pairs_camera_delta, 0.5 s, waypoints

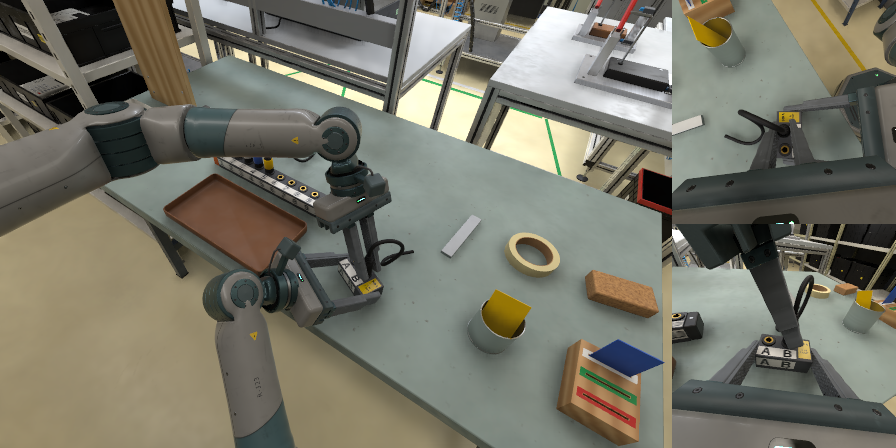R 45 106 651, 75 0 66, 49 67 -56, 90. L 61 84 623, 22 86 46, -79 44 -42, 21. Camera 580, 4 -66 -75

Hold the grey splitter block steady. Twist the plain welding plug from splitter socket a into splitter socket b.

R: position x=+0 y=+1 z=+1 rotation rx=+0.0 ry=-0.3 rz=-0.4 grip=-10 | L: position x=+0 y=+0 z=+0 rotation rx=-0.1 ry=+0.1 rz=+0.0 grip=+29
